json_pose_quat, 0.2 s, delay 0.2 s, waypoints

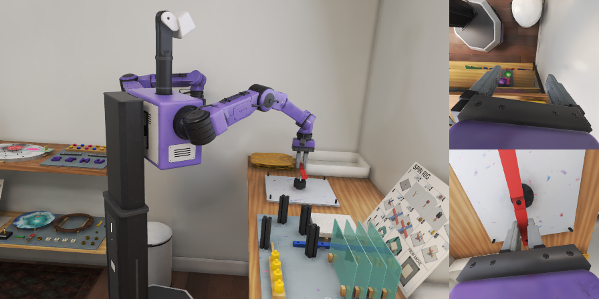R 655 -158 109, 0 0 -100, -79 61 0, 19. L 388 352 232, 0 0 -100, 71 71 0, 94. Base. Camera -562 -1345 666, 53 80 -29, 84 -54 5
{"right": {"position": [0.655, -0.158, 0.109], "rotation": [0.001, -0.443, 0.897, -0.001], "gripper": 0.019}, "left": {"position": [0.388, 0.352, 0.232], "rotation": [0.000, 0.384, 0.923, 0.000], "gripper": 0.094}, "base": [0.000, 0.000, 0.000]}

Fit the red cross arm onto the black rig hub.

{"right": {"position": [0.652, -0.155, 0.091], "rotation": [0.001, -0.440, 0.898, -0.002], "gripper": 0.000}, "left": {"position": [0.387, 0.352, 0.233], "rotation": [0.001, 0.383, 0.924, 0.000]}, "base": [0.000, 0.000, 0.001]}
